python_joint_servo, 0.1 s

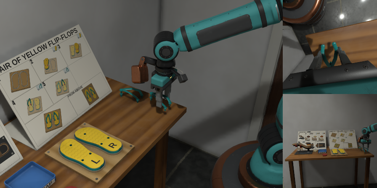R joints -23 -10 122 0 67 31, 494 182 59, 0 0 -100, 14 99 0, 48. Camera 108 1208 827, 35 -75 -56, -90 -43 1
arm.servo_j([-0.400, -0.168, 2.136, -0.002, 1.174, 0.537])
arm.gripper.move(0.048)

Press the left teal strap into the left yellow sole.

arm.servo_j([-0.471, -0.117, 2.036, 0.000, 1.226, 0.605])
arm.gripper.move(0.035)
